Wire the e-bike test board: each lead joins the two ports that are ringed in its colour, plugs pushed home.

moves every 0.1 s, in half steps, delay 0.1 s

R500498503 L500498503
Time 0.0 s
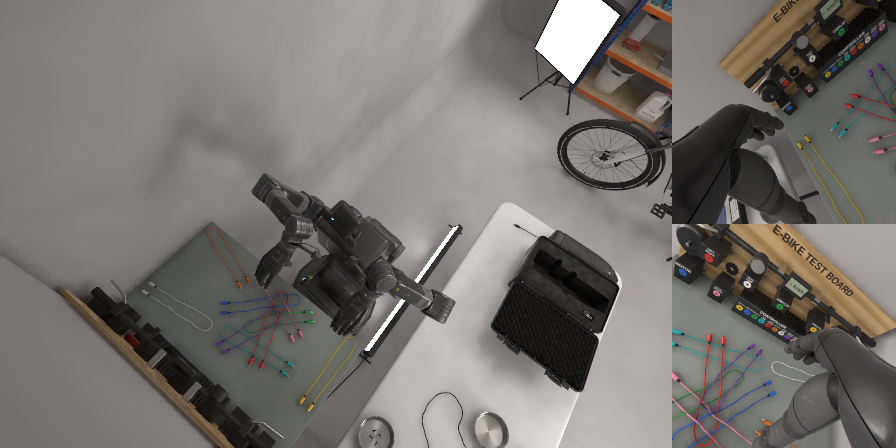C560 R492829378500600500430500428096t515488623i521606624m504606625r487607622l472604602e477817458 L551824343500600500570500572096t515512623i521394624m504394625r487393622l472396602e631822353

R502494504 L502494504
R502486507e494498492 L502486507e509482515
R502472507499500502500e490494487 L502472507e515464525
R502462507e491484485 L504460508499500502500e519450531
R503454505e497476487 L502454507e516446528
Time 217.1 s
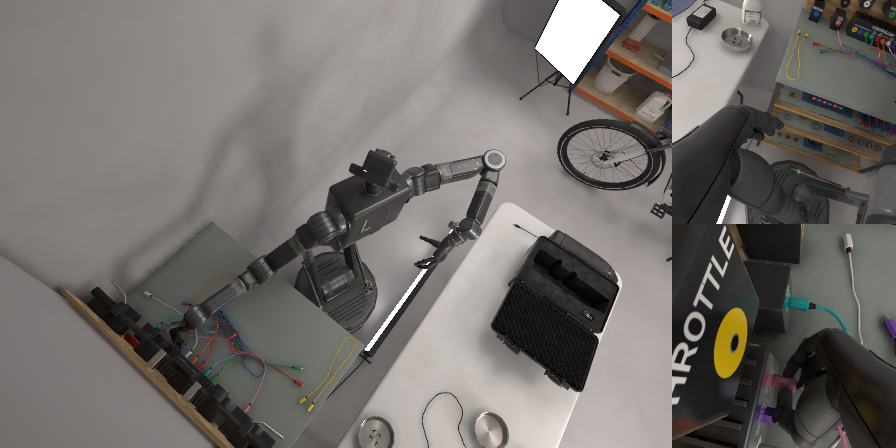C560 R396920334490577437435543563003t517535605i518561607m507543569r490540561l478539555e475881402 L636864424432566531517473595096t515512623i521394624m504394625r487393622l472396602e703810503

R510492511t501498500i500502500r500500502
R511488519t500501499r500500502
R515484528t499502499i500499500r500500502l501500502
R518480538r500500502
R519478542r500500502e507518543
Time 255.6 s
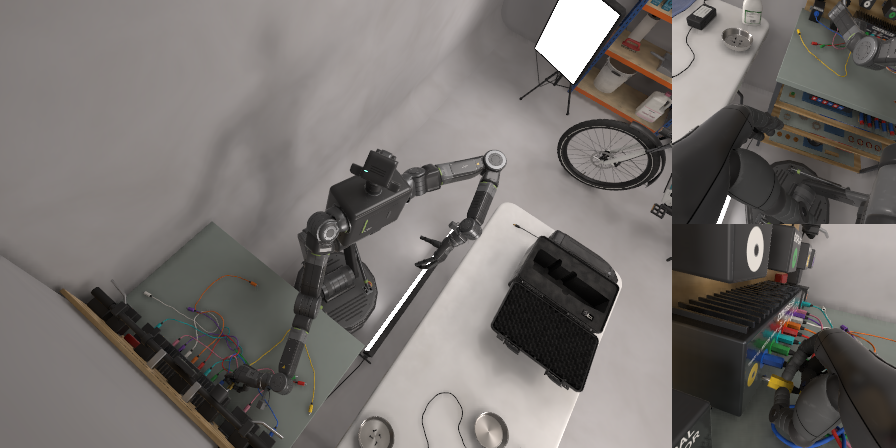C560 R453920298443579478427463557001t518535606i518558608m507545562r490543555l478542550e522884369 L636864424432566531518473595096t515512623i521394624m504394625r487393622l472396602e704810503

R496498497502500499500
R491498491505502497500
R490498489
R492498493
R496498495
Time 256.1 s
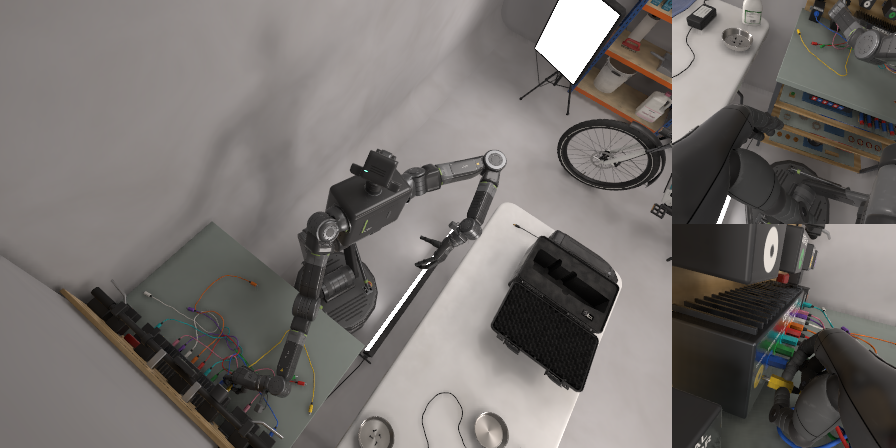C560 R451920296443580481427462557001t518535606i518558608m507545562r490543556l478542551e521881366 L636864424432566531518473595096t515512623i521394624m504394625r487393622l472396602e704810503

R496498495
R496498497
R496496495
Rt501516491i504482486
Rt502519489i505479483
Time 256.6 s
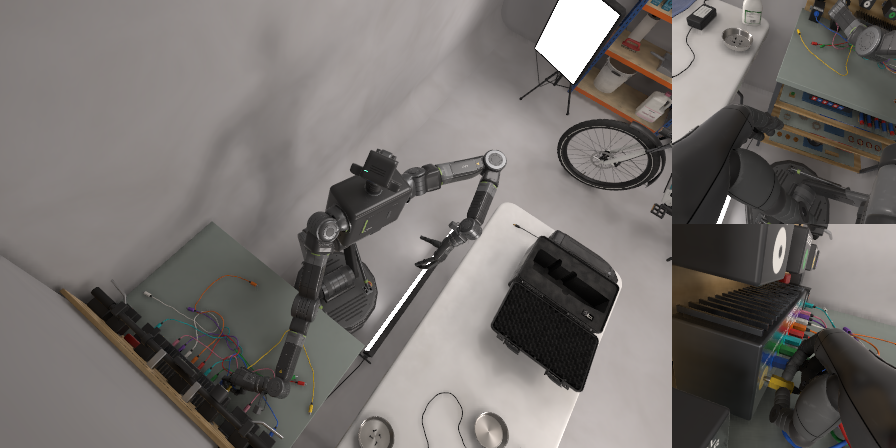C560 R451920295443580481427462557001t518535606i518558608m507545562r490543556l478542551e519879364 L636864424432566531518473595096t515512623i521394624m504394625r487393622l472396602e704810503

Rt503522486i506477480
Rt503525483i506475477
Rt504528481i507473475
R499496498498500501500t504529479i507472473
R500494496494500505500
R498492492491500509500
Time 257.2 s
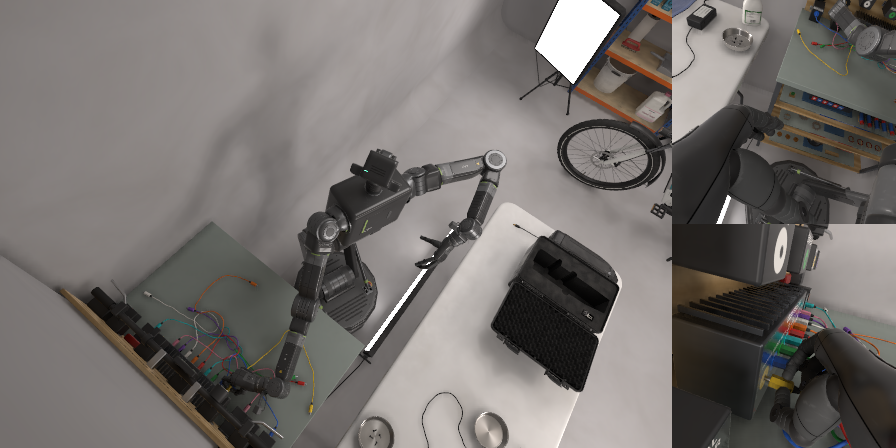C560 R451920295443580480427462557001t518536606i518559608m507545562r490543556l478542551e519879364 L636864424432566531518473595096t515512623i521394624m504394625r487393622l472396602e704810503

R496492486491502509500
R494490483492504506500
R492490479495506504500t505526480i508470471
R493490481497504504500
R492490484496502502500t508524482
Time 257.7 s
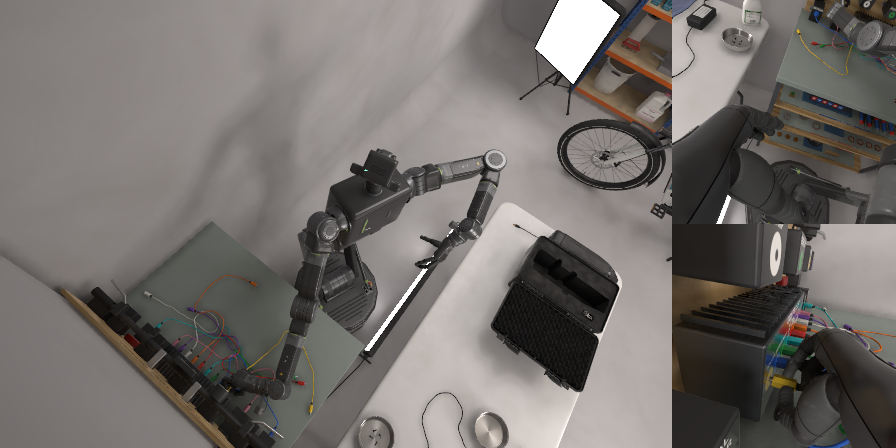C560 R450920293439576478431462561000t514539605i518561608m507545562r490543556l478542551e518875361 L636864425432566531518474595096t515512623i521394624m504394625r487393622l472396602e704810503

R496490486498502501500
R496490486
R496488486
Rt508525479i508468475
hold
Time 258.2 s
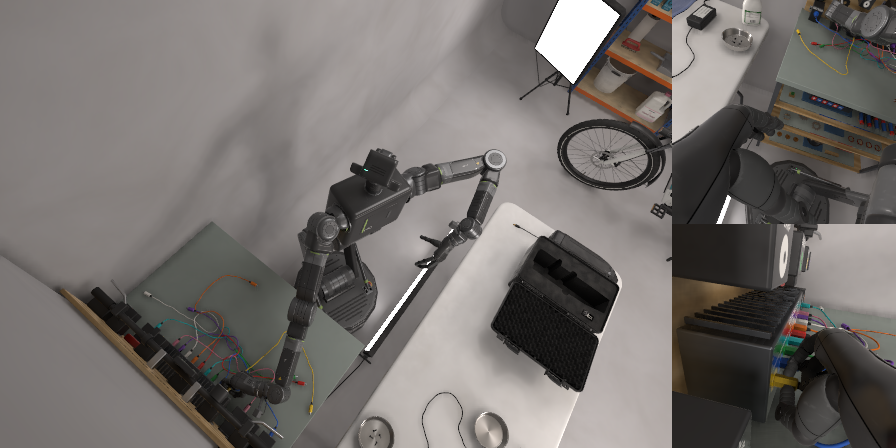C560 R450920292438576479432462563000t514539605i518562608m507545562r490543556l478542551e516868357 L636864425432566531518474595096t515512623i521394624m504394625r487393622l472396602e704810503

hold
R497494495t508524482i508469477m500500501l501499501
R501496502t506514491i505478486m500499504r500498502l501498502
R500498504t504499499i501493496m500498508r500498506l501498506
R502500504t504490502i500502499m500500507
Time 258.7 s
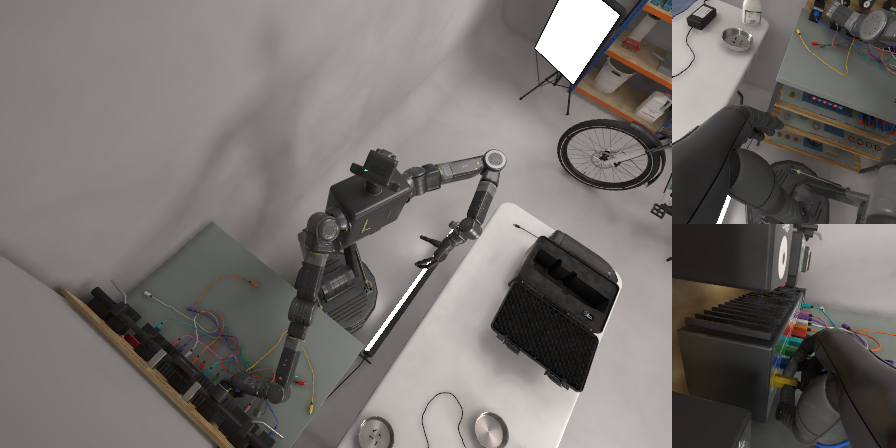C560 R450920292438575478432462563000t514539605i518562608m507544564r490542556l478541551e517871358 L636864424432566531517473595096t515512623i521394624m504394625r487393622l472396602e704810503

R504500503t504489503i500504500m500500506r500499504l500499504
R506500504t502490503m500500502r500500502
R511494508t500497500m500500504r500500502l500500502
R516488515r500500502
R523482525t499502499r500500502l501500502
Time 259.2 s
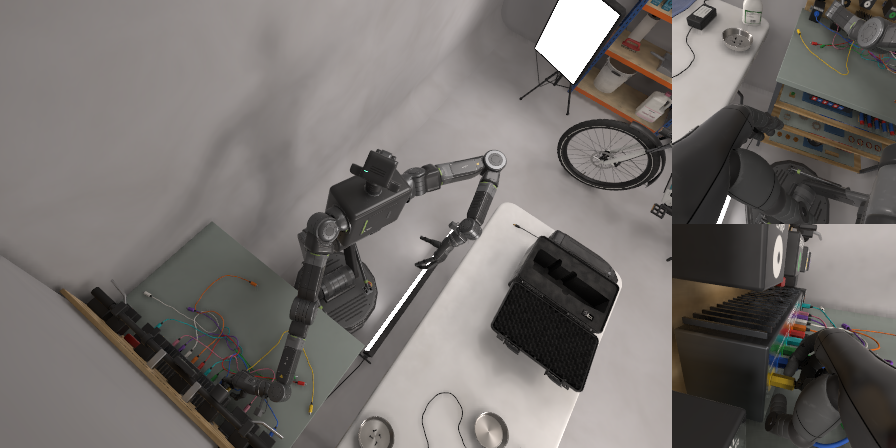C560 R451919293438575478432462563012t518528608i518565608m507543572r490541563l478539557e519875361 L636864424432566531517473595096t515512623i521394624m504394625r487393622l472396602e703810503

R527478534i500499500r500500502
R530478537
R529480535
R519486522
hold
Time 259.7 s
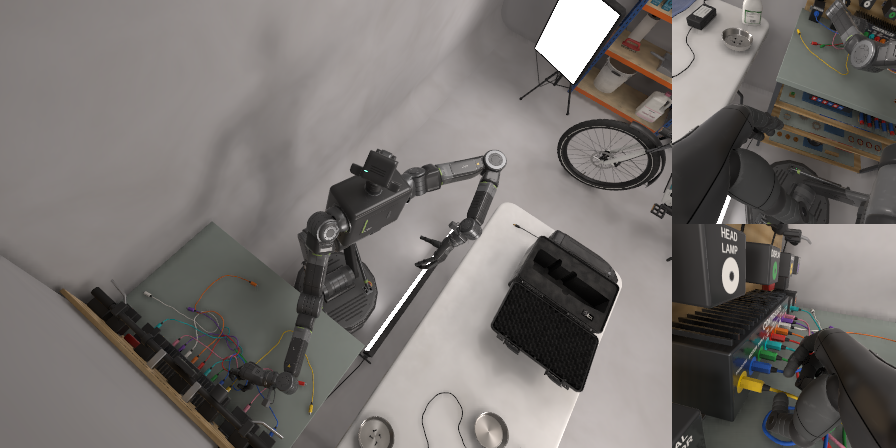C560 R457915300438575478432462563010t517529607i518564608m507544574r490541565l479539559e525886371 L636864424432566531518473595096t515512623i521394624m504394625r487393622l472396602e704810503

hold
R498498501
hold
R501498502
R508490507
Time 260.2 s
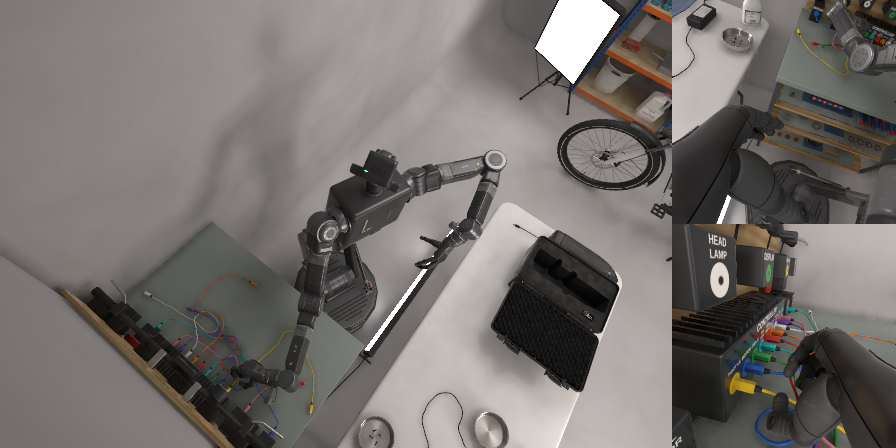C560 R458914301438575478432462563010t517529607i518564608m507544574r490541565l479539559e526887372 L636864424432566531518473595096t515512623i521394624m504394625r487393622l472396602e704810503

R519476518
R531466523499490498500
R538466524496474497500
R539470522496458495500
R534476517497452495500e483548587
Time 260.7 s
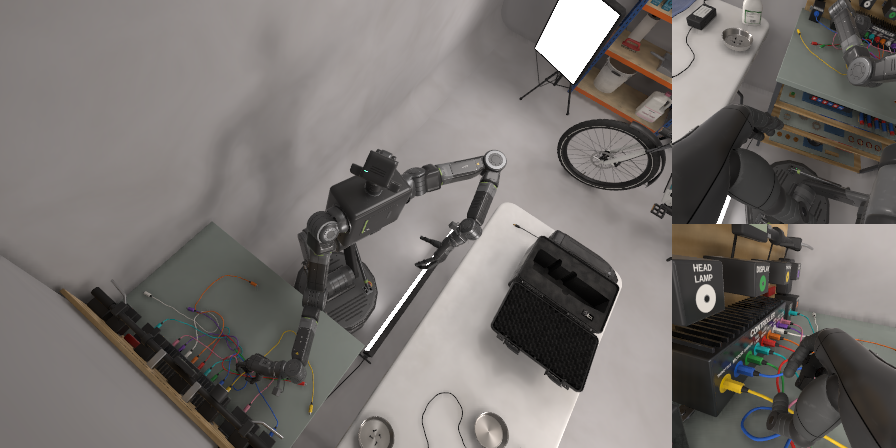C560 R465908305442576470424464555010t517529607i518564608m507544574r490541565l479539559e530893380 L636864424432566531518473595096t515512623i521394624m504394625r487393622l472396602e704810503

R532482512497446493500e448542593
R530488508498440492500e443534591
R532492507499436489500e454526586
R533492504500436491500e456516580
R532492503500438491500e450508572
